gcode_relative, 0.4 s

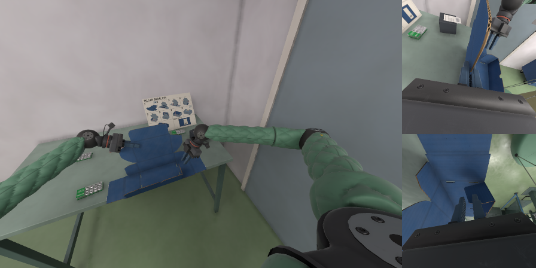R 680 -151 950, 6 49 -87, -97 -18 -18, 17. L 794 78 1050, -1 -89 -45, -100 -2 6, 3. Base. Camera 144 -33 1527, 75 -31 -58, -38 -93 0

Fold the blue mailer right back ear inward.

T1 G91 G1 X36.8 Y-41.5 Z-10.8 A0.7 B-11.9 C10.5 S0.0
T2 G91 G1 X-5.7 Y-0.7 Z0.3 A-0.1 B-1.6 C-0.2 S0.0
